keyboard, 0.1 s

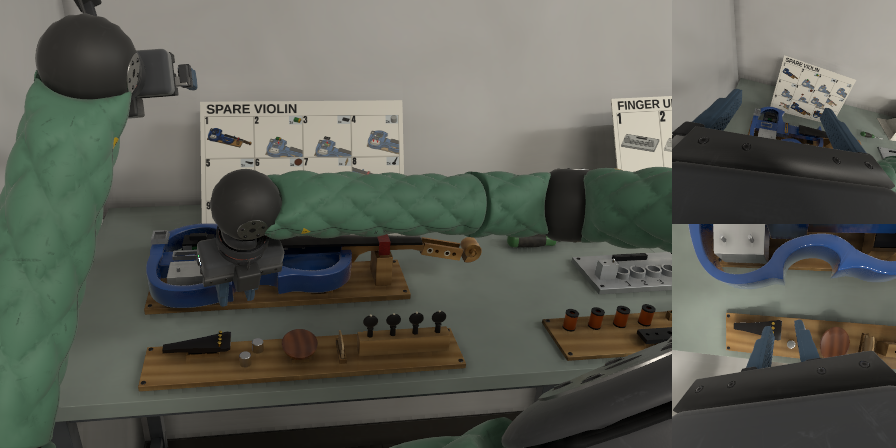R -144 536 769, -17 91 38, 92 1 39, 30. L -240 219 769, -7 36 93, 99 -6 9, 110. Base. Camera 1503, 1 47 88, 100 -1 0

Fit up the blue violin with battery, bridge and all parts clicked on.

R> d2 f9 s7 q1
